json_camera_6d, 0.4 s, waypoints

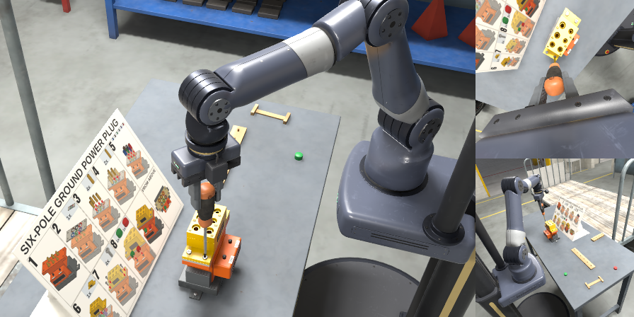R -57 71 1060, -4 74 67, 84 -33 42, 31. Base. Camera 1893, 4 -74 -68
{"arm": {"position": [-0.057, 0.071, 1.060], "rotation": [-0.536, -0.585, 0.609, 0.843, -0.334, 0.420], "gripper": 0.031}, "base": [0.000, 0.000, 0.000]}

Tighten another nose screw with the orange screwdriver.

{"arm": {"position": [-0.058, 0.062, 1.053], "rotation": [-0.589, -0.561, 0.582, 0.807, -0.374, 0.456], "gripper": 0.021}, "base": [0.000, 0.000, 0.000]}
